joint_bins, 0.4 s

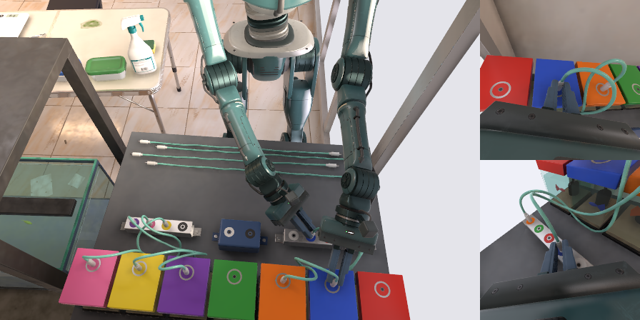R joints 31 -12 -15 50 38 -39 -50, 617 66 62, 55 62 -56, 74 -67 0, 10. L joints 50 -10 1 39 9 -35 -20, 755 86 158, 79 -26 -56, -31 -95 -1, 10. Torso joints 482. Base. Camera 907 -117 881, -53 1 -85, 3 100 -1

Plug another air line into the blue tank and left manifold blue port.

137 128 129 102 140 134 114 0 145 130 129 83 136 146 120 1 127 128 128 128
